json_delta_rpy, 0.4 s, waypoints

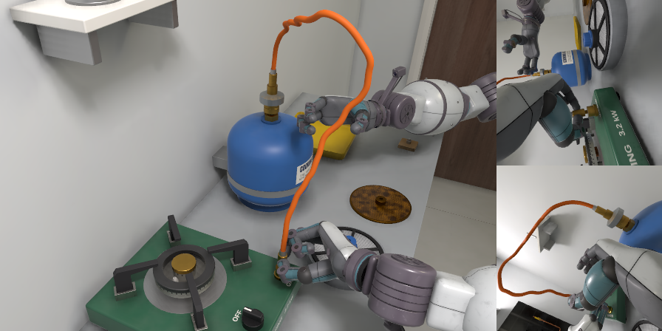R 722 271 285, -4 99 14, 100 4 0, 65, tips 21 15 153, 30 101 154, 6 100 154. L 771 476 101, 90 7 -44, -13 98 -12, 2, tips 23 -42 133, 27 -72 135, 8 -56 78. Base. Camera 641 1061 700, 26 -79 -55, -95 -31 1

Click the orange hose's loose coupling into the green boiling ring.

{"right": {"position": {"x": 0.5, "y": -0.1, "z": -0.3}, "thumb": {"thumb_x": 0.1, "thumb_y": -0.5, "thumb_z": -0.3}, "index": {"index_x": 0.0, "index_y": 0.4, "index_z": -0.1}, "middle": {"middle_x": 0.1, "middle_y": -0.6, "middle_z": -0.1}}, "left": {"position": {"x": 0.1, "y": -0.3, "z": -13.1}, "rotation": {"roll": -2.2, "pitch": 1.4, "yaw": -1.5}, "grip": 0.00, "thumb": {"thumb_x": 4.6, "thumb_y": -22.2, "thumb_z": -11.6}, "index": {"index_x": 4.9, "index_y": 21.6, "index_z": -13.9}, "middle": {"middle_x": 0.0, "middle_y": 0.0, "middle_z": -0.1}}, "base": {"forward": 0.1, "left": 0.0, "turn_left": 0.0}}
